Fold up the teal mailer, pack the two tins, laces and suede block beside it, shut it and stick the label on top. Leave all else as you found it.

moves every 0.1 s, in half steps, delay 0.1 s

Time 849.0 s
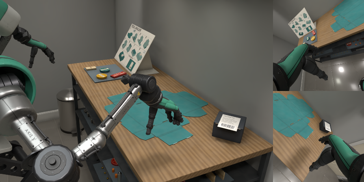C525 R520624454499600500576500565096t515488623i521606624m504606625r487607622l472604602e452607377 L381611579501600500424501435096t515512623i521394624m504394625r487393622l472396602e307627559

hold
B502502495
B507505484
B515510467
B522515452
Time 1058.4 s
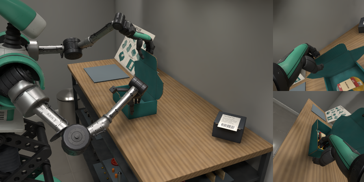C525 R493651535498598517487483598047t515516624i521578625m504578625r487579622l472580609e447634446 L512598575518598508409520462023t516474625i521437626m504435625r488436622l473431609e416598599

Lt499495500i500507500m500505500r500506499l500505500
Lt500495500i500507500m500505500r500506499l500505500
Lt500495500i500506499m500505500r500506500l500505500
Lt500494500m500505500l500505500
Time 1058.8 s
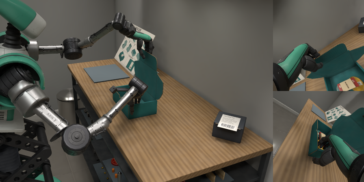C525 R493651535498599517487483598047t515516624i521578625m504578625r487579622l472580609e447634446 L512598575518598508409519462008t515468625i521446626m504442625r488445621l472438609e416598599

Lt500494500m500505500r500504500l500506500
Lt500498500m500505500l500506500
Lt501494498i500504499m500500499r500505500l500508500
L497498499501500497500t501488495i500508497m500501498r500502499
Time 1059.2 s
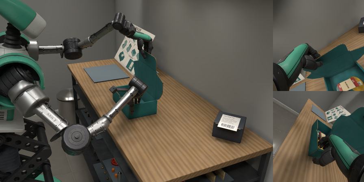C525 R493651535498598517487483598047t515516624i521578625m504578625r487579622l472580609e447634446 L512598575518598508409519462001t515464625i521448626m504447626r488448622l472444609e416597599

L488502496508500483500t502482493i499511496m500502498r500503498
L476508492516498463500i499509496m500502499r501504498l501502499
L466516489521498449500i499510496m500502499r501503499l502503499
R498500501 L465524487522498447500
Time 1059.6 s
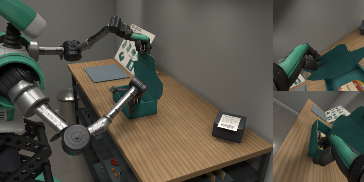C525 R493651535498598517487483598047t515516624i521578625m504578625r487579622l472580609e447634446 L511598574530594513413533464000t515463624i520450625m504449624r487449622l471448610e414603603

L467534486524498446500
L471542488525498444500e453560541
L476550492524498446500e453554534
L482558495523498448500e458552524
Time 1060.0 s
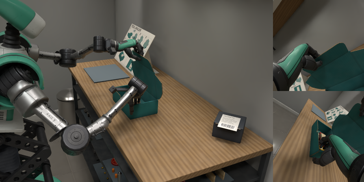C525 R492651535498598517487483598047t515516624i521578625m504578625r487579622l472580609e447634446 L504600571564572527434570472000t515462624i521449626m504448624r488449622l472447610e405616613

L489560498519498453500
L496558501516500460500
L499550503512500471500l499500500
L502544503508500480500t501484494r500503499l499500500
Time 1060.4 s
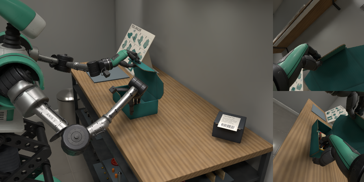C525 R492651535498598517487483598047t515516624i521578625m504578625r487579622l472580609e447635446 L501608570584542535462591484000t516462624i521448626m504447624r488448622l473451609e397625616

L502532503505500489500
L505524504
L506520506
hold
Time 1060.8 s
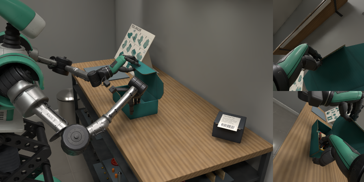C525 R492651535498598517487483598047t515516624i521578625m504578625r487579622l472580609e447635446 L500611569589529536473596489000t516461624i522446626m504446625r487447623l472451609e396628616

L506520506t501488496i499511496
L503528505499498503500t500495499i499504499m500502500r500501499
L499540503501498497500t500501500i499500500m500499500r500499500
L499544503501500497500t500501500i500500499l500498500
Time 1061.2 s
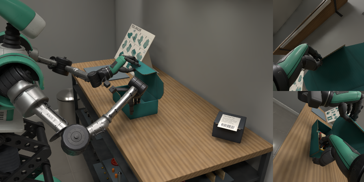C525 R492651535498598517487483598047t515516624i521578625m504578625r487579622l472580609e447635446 L500612569589528537474596489004t516463624i522443627m504443626r487445623l472451609e395629615

L503540505500500500500t500501499i500501499m500502498r501501499l500497500e496506498
L506538506t500499499i500501499m500502498r501501499l500496500e499502498
L509536506t500500499i500498498m500500498r501498498l500494500
L507532507t500505499i500487498m500495498r500491498l500486500
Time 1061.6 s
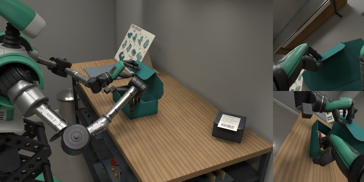C525 R492651535498598517487483598047t515516624i521578625m504578625r487579622l472580609e447634446 L500617569590525537477597491016t515470625i522441628m504438627r487442624l473448609e395630615

Ri500499500 L505520504497500507500t500512498i499484493m500490497r500486498l500479500
L491466497492498520500t500516500i499476494m500483498r500485499l499482501
L473410492483498536500t500510500i499487498m500486498r500487500l500487500e512468514
Ri500501500 L462386501476502543500i500498503m500492500l500492500e513454523
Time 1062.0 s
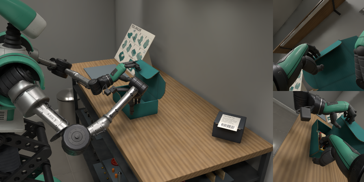C525 R493651535498599517487483598047t515516624i521577625m504578625r487579622l472580609e447635446 L500619570588531537471595488041t515480624i521423623m504425624r487428622l472428610e394630615

R502494499i500501500 L460398522471508543500i500505503m500501501r500496500e505454528
R511462498501504504500 L457426558462512537500m500505502r500499500e475468546
R523424494499512510500 L454450589455516530500i500503500e444480564
R533416480501524519500 L451470613450518526500e415486574
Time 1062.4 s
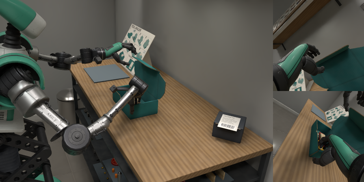C525 R494649535497598517488482598047t515516624i521578625m504578625r487579622l472580609e448634447 L491600574575562524444578472049t515485624i521421625m504420625r487421622l473420610e394622621

R539432464500536529500 L449478621447518526500e401486571
R546448450499546537500 L457486616446518524500e405486559
R551458444499552542500 L469496605444518521500e416488544
R553462450503552544500 L495518590442518517500
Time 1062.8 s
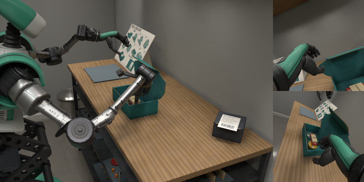C525 R501633529483597519514483598047t515516624i521578625m504578625r487579622l472580609e452627447 L481595597563577489427553457047t515485624i521422625m504422626r487421622l473420610e376619636

R552460460508552540500 L520534576439518517500
R553460474516552538500 L540552562438516515500
R553460489522554536500 L550560553438516515500
R552460499527554533500 L560566535446514512500
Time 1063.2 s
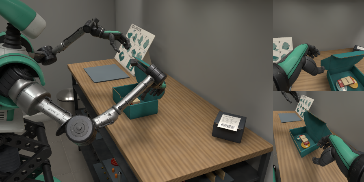C525 R513624521464585538558489581047t515516624i521578625m504578625r487579622l472580609e453624445 L485603613548569445415519450047t515485624i521422625m504422626r487421622l473420610e370622637

R551460504528556531500 L563562518455510509500
R549460508528554531500 L544542504475504505500
R547462512527552530500 L517516500
R544476526524544525500 L500500500500500500500
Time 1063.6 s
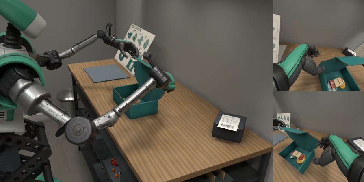C525 R522616522465569564584492554047t515516624i521578625m504578625r487579622l472580609e453625444 L495612616540554426411501454047t515485624i521422625m504422626r487421622l473420610e377625632

R540492541518536519500
R527500537509520510500
R511502517505508504500
hold
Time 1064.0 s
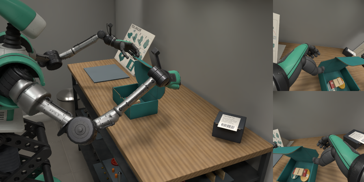C525 R531613530474555579595499531047t515516624i521578625m504578625r487579622l472580609e453626448 L495612616540554426411501454047t515485624i521422625m504422626r487421622l473420610e377625632

hold
R499498498
hold
R500502507t500505500i500495500m500495500r500495500l500496500 L502504496t500495501i500504501m500505500r500505500l500503500
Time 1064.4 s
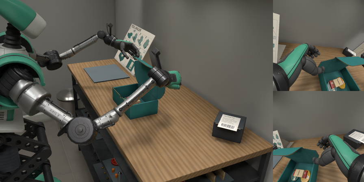C525 R531613530475554580595499530047t515516624i521578625m504578625r487579622l472580609e453627448 L495612616540554426411501454047t515485624i521422625m504422626r487421622l473420610e377625632

R501510519498498501500 L507510486498498501500
R500516529498496501500i500495500m500495500r500495500l500496500 L513516477499496503500t500496500i500505500m500506500r500505500
R501520533498496501500t500504500i500495500m500495500r500494500l500496500 L515520473499496503500t500495500i500507500m500506500r500505500l500503500
R501520533t500504500i500495500m500495500r500495500l500496500 L515518473498496501500t500495500i500507500m500506500r500505500l500503500
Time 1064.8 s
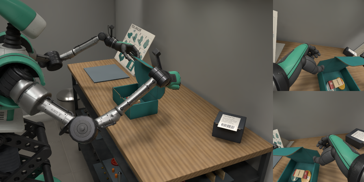C525 R531616535473555579595500532036t515521624i521572625m504572625r487572622l473575609e454627452 L497615612540555427412500452036t515479625i521428626m504429626r487427622l473423610e378626631

R501518531499498503500t500504500i500495500m500495500r500494500l500496500 L514518474498496501500i500506500m500506500r500505500l500503500
R499514527499496503500t500504500i500495500m500495500r500494500l500495500 L510514479t500495500i500507500m500506500r500506500l500503500
Rt500504500i500495500m500495500r500494500l500495500 Lt499495500i500507500m500506500r500505500l500504500
Rt500504500i500495500m500495500r500494500l500495500 Lt499494500i500506500m500506500r500506500
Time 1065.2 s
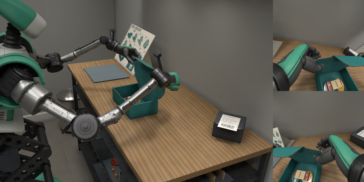C525 R531619540470555578594502534026t515525624i521566625m504566625r487566622l473570609e455627455 L499618608541554427413499450024t516474625i521436626m504436626r487433622l473427610e379627629

Rt500504500i500495500m500495500r500494500l500495500 Lt500494500i500507500m500506500r500506500l500504500
Rt500505500i500495500m500495500r500494500l500495500 Lt500495500i500507500m500506500r500506500l500505500
Rt500505500i500495500m500495500r500494500l500494500 L500500500t500494500i500507500m500506500r500506500l500505500
Rt500505500i500495500m500495500r500494500l500494500 Lt500494499i500507499m500506499r500506500l500506500
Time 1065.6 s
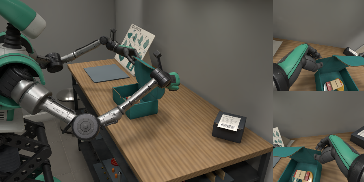C525 R531619540471555578594501534015t515530624i521560626m504560625r487558622l473564609e455627455 L499618608541554427413499450009t515468625i521444626m504443626r487440622l473432610e379628629

Rt500505500i500495500m500495500r500494500l500494500 Lt500494499m500506499r500506500l500506500
Rt500505500i500494500m500495500l500494500 Lt500495500r500506500l500506500
Rt500505500i500494500m500495500l500494500 Lt500497499i500502499m500500499r500507500l500508500
Rm500496500 Lt501492497i500504498m500501499r500506499l500512500
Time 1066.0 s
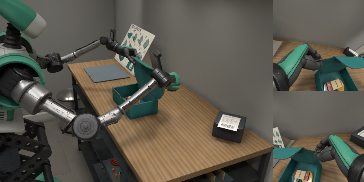C525 R531619540471555578594501534003t515536625i521554626m504554626r487553622l472556610e455628455 L499618608541554427413499450001t515464625i521449626m504448626r487447622l473439610e380628629

Rt500504498i500498498m500500499r500498499l500495500 Lt502487495i500507498m500502499r501503499
Rt501509496i500497497m500499498r501497499 Lt502486495m500502499r501503498l500507499
Rt501513495i499495497m500498498 Li499507498m500503499
Rt501512496
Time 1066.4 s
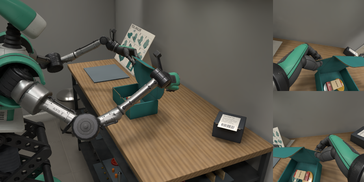C525 R531619540471555578594502534000t515538624i521552625m504553625r487552622l472551610e455628455 L499618608541554427413499450000t515463624i522450626m504448625r487449622l472451609e380628629

Li499507497r500502499
Rr500497498
R497500499500506500500i500495498 L496500498501494502500
R489500495500522500500e485508467 L489500495501478502500
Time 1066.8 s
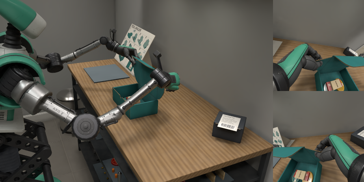C525 R531619540471555579594501534000t515538624i520552625m504552625r488552622l472551610e455628455 L499618608542554427413499450000t515463624i521450625m504449625r487449622l472451609e380628629

R480498492500536500500 L482500488501464502500
R473498492500544500500 L476500482501458502500
R469498494500544500500 L477500477501456502500
R467498501498544501500 L479500473501456502500
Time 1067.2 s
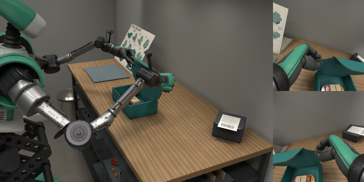C525 R528619539492555583600501509000t515538624i521551625m504553625r487553622l472551610e450630447 L496618606558555440428499430000t515463624i521450625m504449625r487448623l472451609e375630630

R466498506498544501500 L483500468500456500500t501487496r501505498
R464500515500546500500 L485502464500454500500
R465500519500546500500 L490502461500454500500
R467500522501544502500 L496502459501456502500
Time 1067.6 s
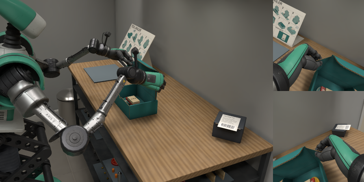C525 R522618539519556581597500477000t515539623i521553625m504553625r487552621l472551610e446634445 L493618602574555462455499411000t515462624i522449626m504449625r487450622l472451609e376635626

R472500526501540502500t501509497i500493497m501496498r500499500 L501502458501462502500i499509497r500501499
R474502530500532500500 L505504458500468500500
R474504530501524497500 L505506461500476500500e539502464
R475506524502514496500i499493498m500498500r500499500 L501510463503486498500e523502477
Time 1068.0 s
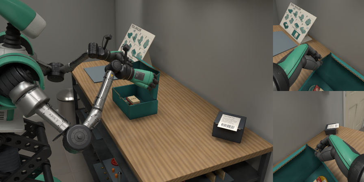C525 R517618543540555574588500452000t516539624i521554625m504551624r487550621l472551610e447639454 L493617595582554483480500402000t517462624i522447627m504449625r487451621l472451609e385638617

R474510515503506493500 L495514467504494495500t498489496
R469518504505502489500 L484522470505500489500
R463526496507498486500 L475528471507504486500
R464532493508498483500 L471534471509504484500
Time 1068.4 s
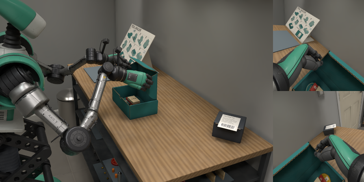C525 R511620544548549573585496447001t517538624i521556626m504552625r487549621l472551610e444642456 L490619591587548490487504401001t518463624i522445627m504449625r487451621l472451609e386640614

R466536492506496484500 L472538473510504486500
R469540494507496486500e458516459 L476542475510506486500
R473542492507498486500t498510496e458512459 L477546477508506487500
R476546492506498484500 L478548481507506486500
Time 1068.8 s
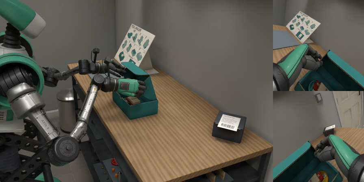C525 R505625541554538575584488447002t517538624i521556626m504553626r487549621l472551610e435647447 L483625588592537493488512402001t517463624i522444627m504449625r487451621l472451609e377645615

R477548491506498484500 L478550486507504486500e457512512
R482548491506496484500 L480550492510504486500
R486544490505496487500 L484546494508504487500
R494530494502498492500 L493532497
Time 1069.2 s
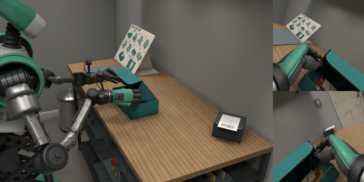C525 R500633538557527578582481446002t515537624i521556626m504552625r487549621l472551610e426649439 L478632586596526494489519403001t516463624i522445627m504449625r487451621l472451609e368648617

hold
Lt498487496i498514495m501501500
hold
L503508501502502503500t499491497i498509497
L503506501t500498499i499502499m500500499
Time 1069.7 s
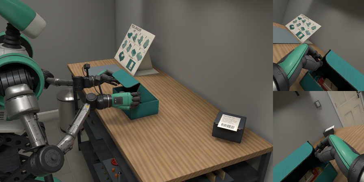C525 R499635537558524578582479446002t515537624i521556626m504552625r487549621l472551610e422650437 L477634585597524494489520403002t516464625i523445627m504449625r487451621l472451609e365649617

Lt500501500i500499500m499499500r500499500l500499500
L503504501t500501500i500498500m499498500r500498500l500498500
L494500502t500502500i500498500m499497500r500497500l500497500
L471492503501502502500t500502500i500498500m500497500r500497500l500497500
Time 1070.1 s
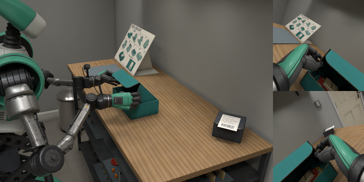C525 R499635538558524578582479446002t515537624i521556626m504552625r487549621l472551610e422650438 L477635585597524494488521403006t516466625i522442627m504448625r487450621l472450609e365648618

Rt500510497i500489496m500498498 L453482505503504505500t499506500i500493499m500492500r500490500l499493500
L453468510509512513500t499511499i499488498m500487500r500484501l499485500e466470542
L465458512516520523500t499516499i499486498m500483500r500480501l499481501e473450557
L478448515524530532500t499517500i499485499m500481501r500480501l500478500e481432566
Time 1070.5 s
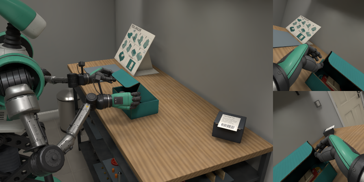C525 R499635538558525578582479446001t516537624i522555626m504551624r487549621l472551610e423650438 L470632586595529491484523404019t516472625i522436626m504440625r487441621l472442609e360646622

Ri498491496m500501500 L488440515528536539500i500488500m500485501l500485500e490420567
L493436514529540543500t500505500i500493500r500492500l501489499e498412562
Ri499490496m500499500 L496434512529540543500t500500499r500496500l501494500e506410552
L500438507526540543500t500499500
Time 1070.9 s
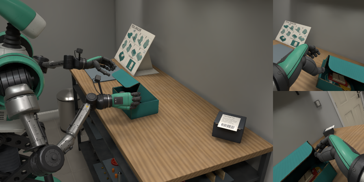C525 R499635538558525578582479446001t516537624i521555626m504551624r487549621l472551610e423650438 L466621589581555478455532417052t515488625i521420625m504421626r487421622l472420609e357630635

L512446499523540545500
L532460483515540548500
L551470465509540549500
L567482453504538553500
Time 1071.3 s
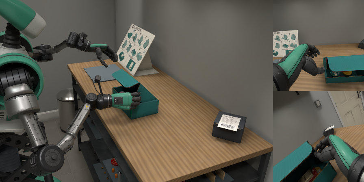C525 R499635538558525578582479446001t516537624i522555626m504551624r487549621l472551610e422650438 L467611589552581471425526439052t515487624i521420625m503420626r487419622l473417609e366616640

L573490444500536550500
L573508436500530543500
L566524436501522531500
L550542445501512516500
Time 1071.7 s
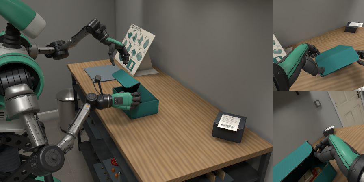C525 R500635538558525578582479446001t516537624i522555626m504551624r487549621l472551610e422650438 L480610577512593465408497461052t515487625i521420625m503420626r487419622l473417609e392608629

L535552459500504507500
L519554478
L508542490e497514499
L502524499
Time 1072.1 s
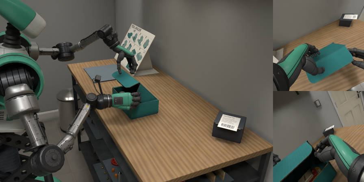C525 R500635538558525578582479446001t516537624i522555626m504551624r487549621l472551610e422650438 L488619568502594465406489466052t515487625i521420625m503420626r487419622l473417609e400609621

hold
hold
Rt498509497i498491497m500498499 Lm501500500
R501498502t499504499i499496499m500499500
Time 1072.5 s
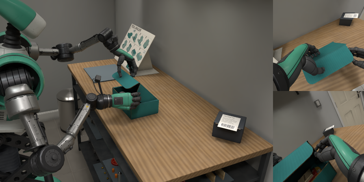C525 R499636538558525578582479446001t516537624i522555626m504551624r487549621l472551610e423650438 L488622568503594465407490466053t515487625i521420625m504419625r487419622l473417609e399610622

Rt500499500i501500500m500501500
R499496498i501501500r500501500l500501500
R488492482500498500500t500499500i501502500m500503500r500502500l500502500 Lm500501499
R480486463496494501500t500498500i500503500m500503500r500503500l500503500 Lt500499499
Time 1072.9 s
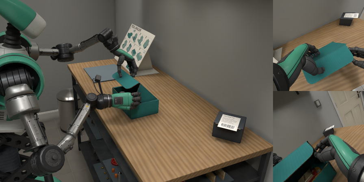C525 R500635538557526578582479446004t516535625i522556626m504551624r487549621l472551610e423650438 L488622568503594465407490466053t515487625i521420625m505419625r487419622l473417609e399610622

R488484457486486500500t500497499i500504499m500505500r500505500l500505500e509438427
R505484468473476499500t499491500i499510500m500512501r500515500l500512500 Lm499501500
R525484480461466500500t499487500i499514500m500517501r500520501l500516500
R537484487454458500500t499486500i499514500m500517501l499516500
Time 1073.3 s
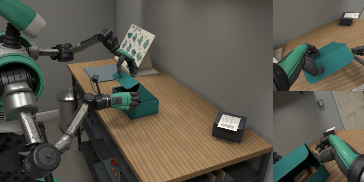C525 R497633531550533580586474457013t516531624i522561625m504557624r487556621l473557610e424639425 L488622568503594465407490466052t515487624i521420625m504419625r487419622l473417609e399610622

R544482490451456502500t500492500m500511500r500512500l499514500 Lt500500501
R544482490448456501500l500509500 Lm500501501
R543482488450456500500m500502500
R541482489452458501500r500501500 Lt499499500
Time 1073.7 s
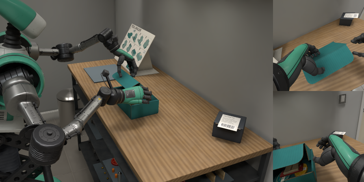C525 R505631529526561575594466495041t515519624i521574625m504574625r487575621l472576610e434615416 L488622568503594465407490466053t515487624i521420625m504419625r487419622l473417609e399610622

R540482492452458501500 Lm500501500
R540484495452456501500
R536486500454456500500
R533490506456454496500
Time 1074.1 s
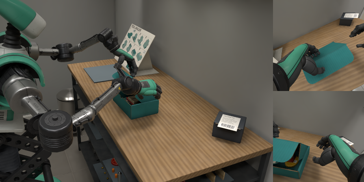C525 R513629526506583555590471534041t515518624i521575625m504575625r487576621l473577610e442607420 L488622568503594465407490466052t515487624i521420625m504420625r487419622l473417609e399610622

R530494516462452487500
R528500527469450480500
R525506536477448472500
R524508542480446470500
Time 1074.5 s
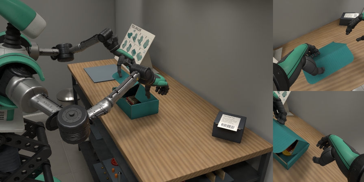C525 R519628528498595532570479568041t515518624i521575625m504575625r487576621l473577610e452609432 L488622568503594465407490466052t515487624i521420625m504420625r487419622l473417609e399610622

R524510542482444466500 Lt500498500
R522510543482444466500
R522510543481442465500
R522508543481442465500
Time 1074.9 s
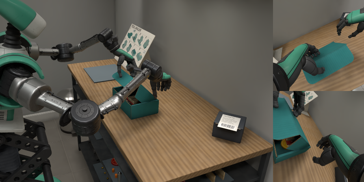C525 R524630536509597520533478592041t515518624i521575625m504575625r487576621l473577610e458611445 L488622568503594465407490466052t515487624i521420625m504420625r487419622l473417609e399610622

R522510543482442466500
R522512543483444468500 Lt499498500
R520514544483446468500
R514518546485452471500
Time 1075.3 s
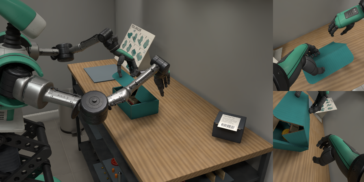C525 R530633546527595515484489598041t515518624i521575625m504575625r487576621l473577610e464609465 L488622568503594465407490466052t515487625i521420625m504420625r487419622l473417609e399610622

R499528556490464478500
R485542563493476486500
R475550560496488491500
R470554549e495520511
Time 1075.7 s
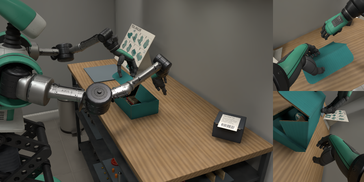C525 R530638556536592516461499592041t515518624i521575625m504575625r487576621l473577610e464608474 L488622568503594465407490466052t515487625i521420625m504420625r487419622l473417609e399610622

R471544529
R474530508
R482514498
hold
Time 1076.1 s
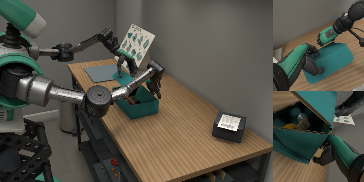C525 R524647563537591516460500591041t515518624i521575625m504575625r487576621l473577610e463612474 L488622568503594465407490466052t515487625i521420625m504420625r487419622l473417609e399610622

hold
R499500503i500501500 L490512499509500477500
R499500506500498500500 L480524499519498453500
L476532497521498445500
